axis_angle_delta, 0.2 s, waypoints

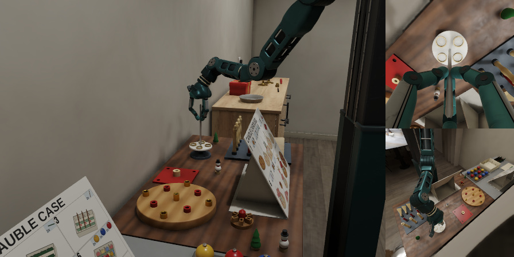R 480 -331 192, 0 0 -100, -98 -18 0, 4, tips 0 -11 153, 9 5 152, -9 5 153. Base. Camera 341 1203 612, 11 -95 -29, -99 -11 -1

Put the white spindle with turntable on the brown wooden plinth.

position: 0.0 0.0 2.6; rotation: 0.11 0.27 0.96 0.9; gripper: 0.0; thumb: 0.0 0.1 -0.1; index: -0.6 -0.4 -0.3; middle: 0.6 -0.4 -0.3
base: 0.0 0.0 0.0
